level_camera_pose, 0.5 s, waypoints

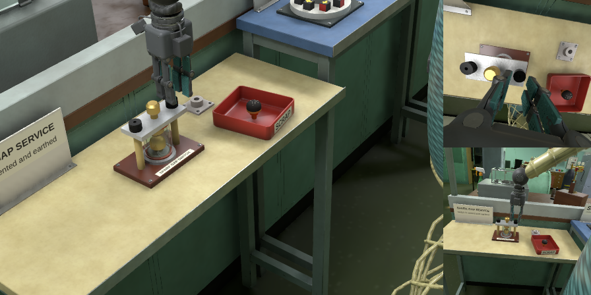R -140 763 1298, -1 100 0, 73 1 68, 30. Base. Camera 918, -3 58 82, 100 6 0
R465691575499600500573501568030 B500500500

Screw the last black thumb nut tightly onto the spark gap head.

R454685565499600500523500597037
